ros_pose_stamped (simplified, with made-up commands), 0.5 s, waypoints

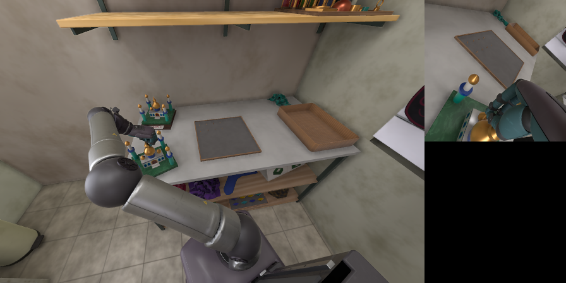R 594 149 960, 1 -5 -100, -8 -100 5, 0, tips 21 45 120, 25 52 126, 5 41 119, -10 43 56, -22 42 51. Base. Camera 14 117 1466, 62 -34 -71, -47 -88 0
pose: {position: {x: 0.5941, y: 0.1490, z: 0.9596}, orientation: {x: 0.999, y: -0.039, z: 0.008, w: 0.023}}
gripper: {position: 0.0000}
thumb: {thumb_x: 0.0210, thumb_y: 0.0451, thumb_z: 0.1201}
index: {index_x: 0.0246, index_y: 0.0518, index_z: 0.1261}
middle: {middle_x: 0.0048, middle_y: 0.0407, middle_z: 0.1188}
ring: {ring_x: -0.0100, ring_y: 0.0433, ring_z: 0.0556}
little: {little_x: -0.0218, little_y: 0.0417, little_z: 0.0509}
base: {forward: 0.0000, left: 0.0000, turn_left: 0.000}

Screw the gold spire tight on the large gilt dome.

pose: {position: {x: 0.5949, y: 0.1491, z: 0.9661}, orientation: {x: 0.999, y: -0.039, z: 0.008, w: 0.023}}
gripper: {position: 0.0005}
thumb: {thumb_x: 0.0174, thumb_y: 0.0565, thumb_z: 0.1147}
index: {index_x: 0.0199, index_y: 0.0367, index_z: 0.1196}
middle: {middle_x: 0.0051, middle_y: 0.0395, middle_z: 0.1197}
ring: {ring_x: -0.0101, ring_y: 0.0439, ring_z: 0.0545}
little: {little_x: -0.0218, little_y: 0.0427, little_z: 0.0489}
base: {forward: 0.0001, left: -0.0001, turn_left: -0.001}
